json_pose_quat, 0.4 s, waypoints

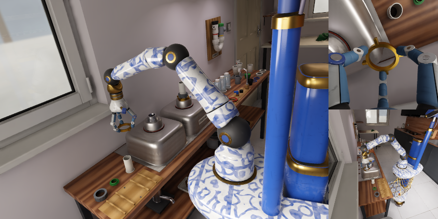R 589 -98 192, 1 1 -100, 95 31 1, 64, tips 0 -42 146, 33 18 146, -35 19 146. Base. Camera -7 677 688, 39 -82 -42, -92 -36 -14
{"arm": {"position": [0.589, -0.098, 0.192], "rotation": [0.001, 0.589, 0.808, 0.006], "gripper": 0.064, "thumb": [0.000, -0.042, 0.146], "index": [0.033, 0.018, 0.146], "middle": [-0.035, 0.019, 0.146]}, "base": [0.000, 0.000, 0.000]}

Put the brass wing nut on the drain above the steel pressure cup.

{"arm": {"position": [0.543, -0.152, 0.227], "rotation": [0.002, 0.457, 0.890, 0.005], "gripper": 0.049, "thumb": [0.000, -0.034, 0.145], "index": [0.019, 0.011, 0.142], "middle": [-0.021, 0.011, 0.142]}}
